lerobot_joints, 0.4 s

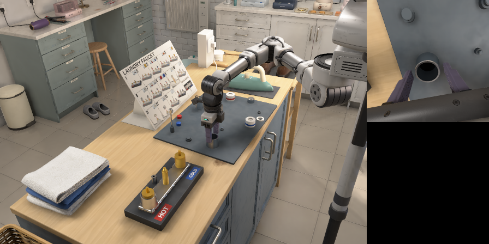R joints 45 95 -95 124 -89 84 75, 625 115 56, 0 0 -100, 7 -100 0, 60. Torso joints 672. Base. Camera 106 1108 838, 46 -70 -54, -85 -52 -5
{"j1.pos": 44.9, "j2.pos": 94.5, "j3.pos": -94.6, "j4.pos": 123.5, "j5.pos": -88.5, "j6.pos": 83.6, "j7.pos": 74.6, "grip.pos": 55, "t1.pos": 672.0, "forward.pos": 0.0, "left.pos": 0.0, "turn_left.pos": 0.0}

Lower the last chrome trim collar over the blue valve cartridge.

{"j1.pos": 44.6, "j2.pos": 93.3, "j3.pos": -97.0, "j4.pos": 123.3, "j5.pos": -90.8, "j6.pos": 82.3, "j7.pos": 74.8, "grip.pos": 55, "t1.pos": 672.0, "forward.pos": -0.1, "left.pos": 0.0, "turn_left.pos": 0.0}
